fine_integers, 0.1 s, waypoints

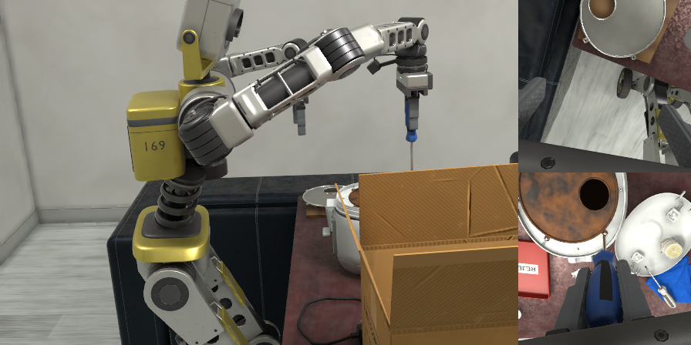R 511 19 331, 0 -2 -100, 2 100 -2, 24. L 288 391 241, 0 0 -100, 0 -100 0, 110. Base. Camera 97 -1621 817, 3 94 -33, 100 -6 -7
51148,1870,33132,-270,-31380,363,2393,28752,39056,24087,-31413,-14,-2,11000,0,0,0

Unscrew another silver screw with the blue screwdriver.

51279,1850,32675,-6263,-30862,439,0,28760,39027,24119,-31416,-16,-5,11000,-27,5,0
